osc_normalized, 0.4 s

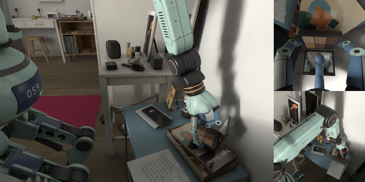R 594 -103 562, 40 -34 -85, 87 44 23, 78, tips 0 -60 148, 50 34 147, 18 -10 95. Camera 308 -437 917, 9 87 -48, 99 -10 1

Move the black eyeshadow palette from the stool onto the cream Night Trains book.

[-0.001, -0.005, -0.011, 0.000, 0.000, 0.000, 0.11, 0.000, 0.000, 0.000, 0.000, 0.000, 0.000, 0.000, 0.000, 0.000]
